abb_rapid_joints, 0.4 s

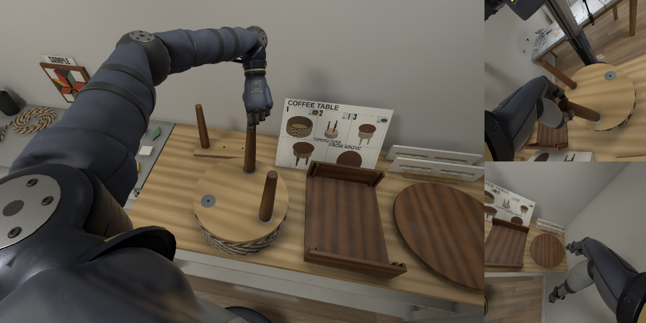R joints 108 72 -67 121 -93 97 -132, 442 -303 1450, 0 0 -100, 100 0 0, 96, tips 15 -12 123, 21 106 124, 4 106 125, -13 107 122, -28 104 102. L joints 89 43 -104 54 128 -100 -128, 541 338 1168, 1 -1 -100, 74 67 0, 10, tips 16 -29 124, 15 -64 125, 7 -45 63, -10 -43 56, -22 -42 51. Torso joints 938. Base. Head 37 52. Camera 110 45 1642, 49 37 -78, 60 -80 0
T_ROB_R: MoveAbsJ [108.1,71.7,-67.3,120.9,-92.7,97.0,-132.2], vmax, fine, tool0;
T_ROB_R: g_MoveTo 96.0;
T_ROB_R: Set_thumb [14.9,-12.1,123.1];
T_ROB_R: Set_index [21.1,105.6,124.2];
T_ROB_R: Set_middle [4.0,106.3,125.3];
T_ROB_R: Set_ring [-12.5,106.7,121.6];
T_ROB_R: Set_little [-28.1,104.4,102.2];
T_ROB_L: MoveAbsJ [88.7,42.8,-103.9,54.0,127.5,-100.1,-128.0], vmax, fine, tool0;
T_ROB_L: g_MoveTo 10.1;
T_ROB_L: Set_thumb [16.2,-29.5,123.6];
T_ROB_L: Set_index [15.0,-64.4,125.4];
T_ROB_L: Set_middle [6.6,-44.9,62.8];
T_ROB_L: Set_ring [-10.1,-43.4,55.8];
T_ROB_L: Set_little [-21.9,-41.9,50.9];
Set_torso [937.5];
Set_base [0.0,0.0,0.0];
Set_head [37.1,51.6];

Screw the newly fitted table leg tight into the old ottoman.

T_ROB_R: MoveAbsJ [108.1,71.5,-67.3,120.7,-92.7,97.1,-132.2], vmax, fine, tool0;
T_ROB_R: Set_thumb [14.9,-12.0,123.1];
T_ROB_L: MoveAbsJ [89.2,37.5,-105.4,50.8,121.3,-107.5,-143.3], vmax, fine, tool0;
T_ROB_L: g_MoveTo 0.0;
T_ROB_L: Set_thumb [16.4,-59.6,110.6];
T_ROB_L: Set_index [21.7,-30.9,109.6];
T_ROB_L: Set_middle [6.6,-45.0,62.8];
T_ROB_L: Set_ring [-10.2,-43.7,55.6];
T_ROB_L: Set_little [-21.5,-41.9,50.9];
Set_base [0.1,0.0,0.0];
Set_head [37.0,51.6];
